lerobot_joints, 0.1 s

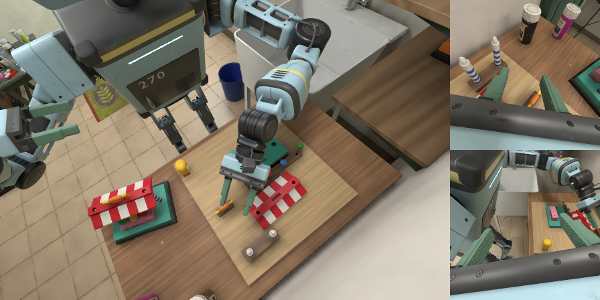R joints 44 58 25 130 -38 90 -39, 267 -259 351, -5 92 -38, 96 14 22, 110. L joints 102 25 -84 94 -115 39 20, 594 -48 151, 46 -68 -58, -83 -56 0, 53. Torso joints 453. Base. Camera 710 -67 682, -44 14 -89, 53 84 -13
{"right_j1.pos": 43.6, "right_j2.pos": 58.2, "right_j3.pos": 25.4, "right_j4.pos": 130.1, "right_j5.pos": -37.8, "right_j6.pos": 89.6, "right_j7.pos": -38.6, "right_grip.pos": 100, "left_j1.pos": 101.6, "left_j2.pos": 25.3, "left_j3.pos": -84.5, "left_j4.pos": 94.4, "left_j5.pos": -114.6, "left_j6.pos": 39.2, "left_j7.pos": 20.1, "left_grip.pos": 48, "t1.pos": 453.1, "forward.pos": 0.0, "left.pos": 0.0, "turn_left.pos": 0.0}

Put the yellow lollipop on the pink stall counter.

{"right_j1.pos": 43.7, "right_j2.pos": 58.2, "right_j3.pos": 25.4, "right_j4.pos": 130.1, "right_j5.pos": -37.9, "right_j6.pos": 89.6, "right_j7.pos": -38.6, "right_grip.pos": 100, "left_j1.pos": 100.4, "left_j2.pos": 29.4, "left_j3.pos": -84.3, "left_j4.pos": 103.0, "left_j5.pos": -124.7, "left_j6.pos": 47.3, "left_j7.pos": 34.3, "left_grip.pos": 41, "t1.pos": 453.0, "forward.pos": 0.0, "left.pos": 0.0, "turn_left.pos": 0.0}
